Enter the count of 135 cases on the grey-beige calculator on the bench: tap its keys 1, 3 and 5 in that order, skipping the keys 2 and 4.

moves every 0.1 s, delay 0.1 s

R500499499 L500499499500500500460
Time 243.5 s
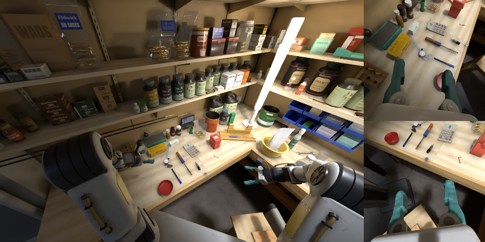C538 R589661334435568534537489592072e588567276 L456650357544567560572513432072e455552285

L506501503500500500460
L516503510501501501460
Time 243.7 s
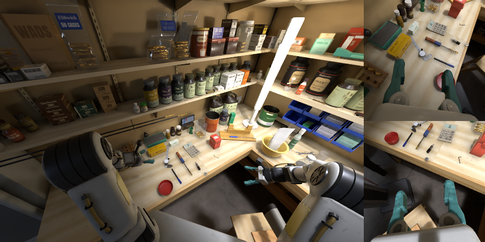C538 R589660334435568534537489592072e588567276 L457651358544567560572513432072e455552285

L528507518502502501500
L538509524502503501460
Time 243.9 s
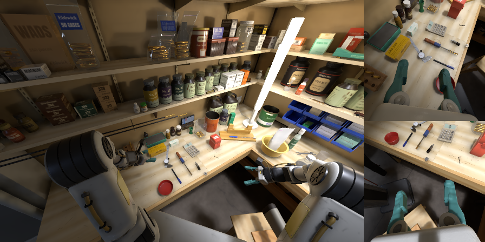C538 R589660334435568534537489592072e588567276 L462652362544567560571515431034e454553288

L543512527502503502465
L544515527502503503500
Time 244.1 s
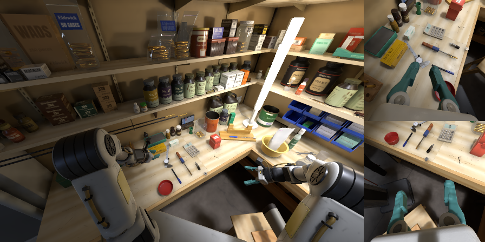C538 R589660334435568534537489592072e588567276 L469654366545566560570516430016e454554290

L543517526502503503500
L542519526503503503500
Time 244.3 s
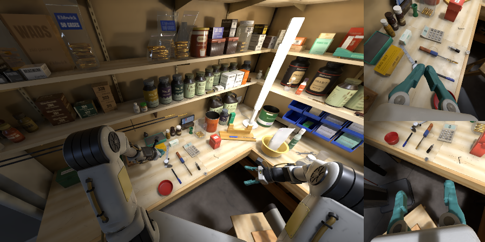C538 R589660334435568534537489592072e588567276 L479658373545567560568518429000e453558299

L541521526503502503500
L540524525503502503500
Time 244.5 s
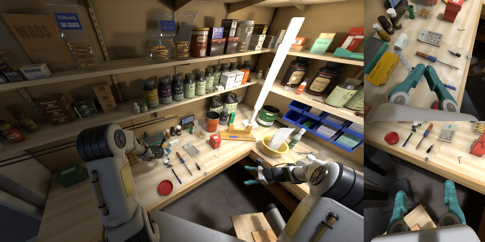C538 R589660334435568534537489592072e588567276 L488662378545566560566521428000e455562306

L539526524502502504500
L538527524503503505500
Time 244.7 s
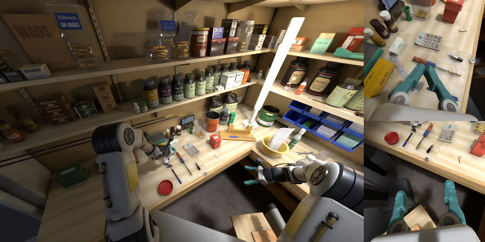C538 R589660334435568534537489592072e588567276 L496668383544567560564523427000e459567313

L537529523503503505500
L536532523503502505500
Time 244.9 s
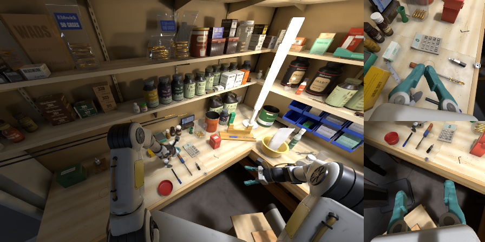C538 R589660334435568534537489592072e588567276 L501672387544567560562526426000e461569316

L534534522503502505500
L533535521503502506500
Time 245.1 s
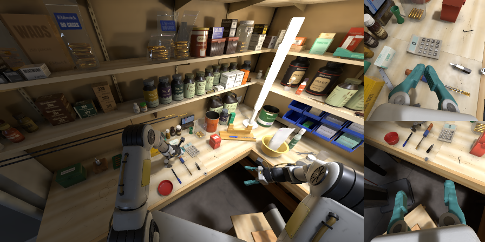C538 R589660334435568534537489592072e588566276 L509679392542567560560529425000e468575322

L528532518502502506500
L522526514502502505500
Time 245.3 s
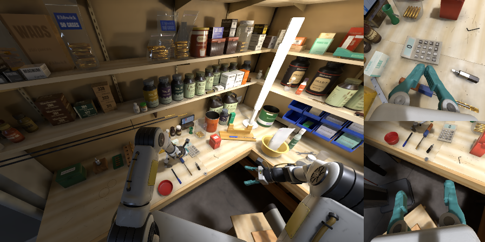C538 R589660334435568534537489592072e588566276 L515686396541568561557532425000e475582326

L513517509
hold
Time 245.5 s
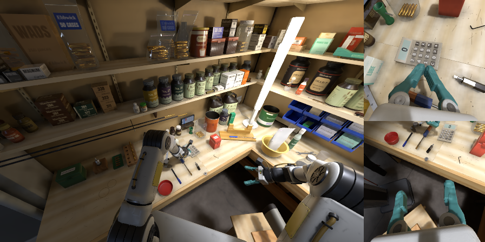C538 R589661334435568534537489592072e588566276 L520692399540569561555535424000e482590329

hold
L499499499
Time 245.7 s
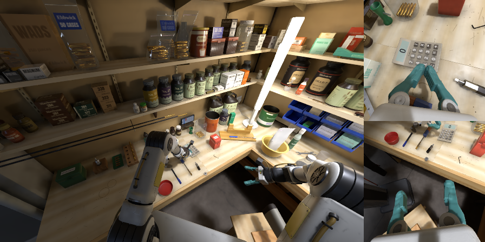C538 R589660334435568534537489592072e588566276 L520692399539569561555535425000e482590329

hold
L500501501
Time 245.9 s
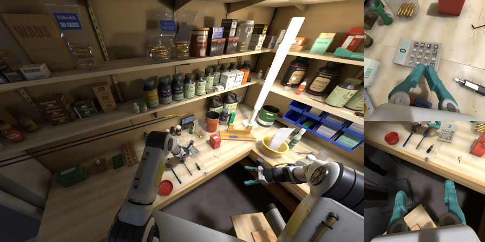C538 R589660334435568534537489592072e588566276 L520692399539569561555535425000e482590329

L503507510
L505514517
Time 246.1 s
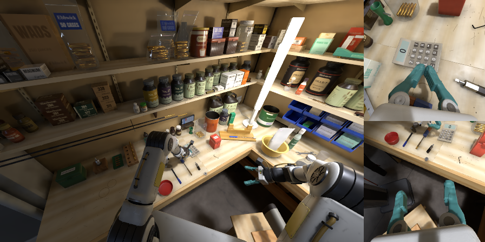C538 R589660334435568534537489592072e588567276 L521694401539569561555535425000e482592330

L505517518
L504516513
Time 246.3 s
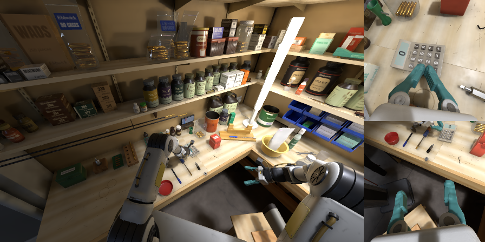C538 R589661334435568534537489592072e588567276 L522697405539569561555535424000e482598331

L502512506
L500510501
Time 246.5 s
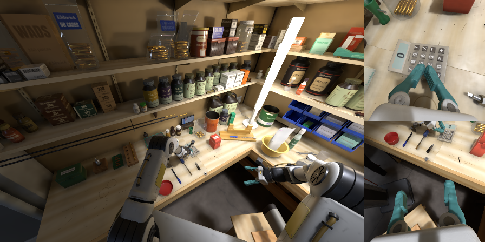C538 R589661334435568534537489592072e588566276 L522700406539569561555535424000e482600332

L499509499
L500505500
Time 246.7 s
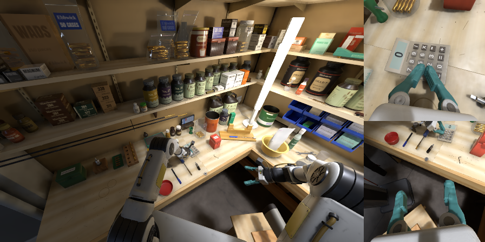C538 R589660334435568534537489592072e588566276 L522702406539569561555535425000e483603333

L500496500
L504489502
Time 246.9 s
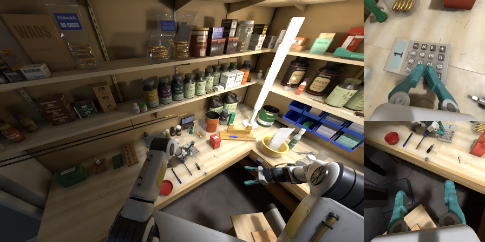C538 R589660334435568534537489592072e588567276 L523702407539569561555535425000e483603333

L516489511
L526496517e519517499
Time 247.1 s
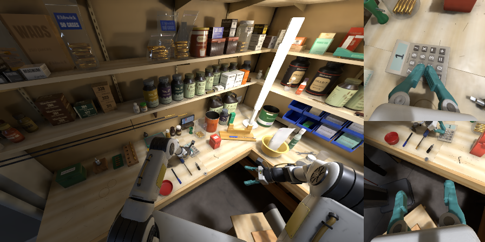C538 R589661334435568534537490592072e588567276 L524700407539569561555535425000e483602332

L520503513e518519499
L508506505e510513499
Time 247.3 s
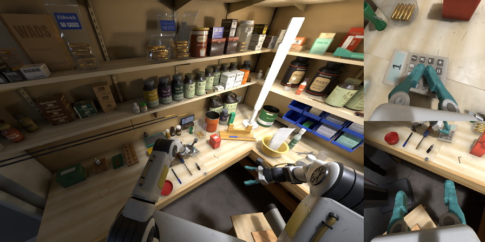C538 R589660334435568534537489592072e588566276 L530700412539569561555535424000e488606332

L500508500e503510500
L499506499e502509501
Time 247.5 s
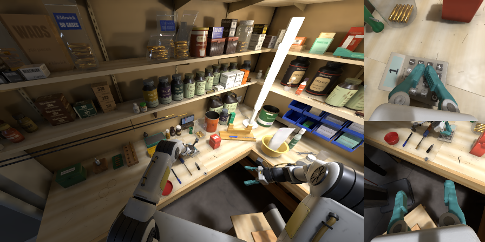C538 R589660334435568534537489592072e587566276 L530702412539569561555535425000e488608332

L498496499e500499500
L495489500e495491500
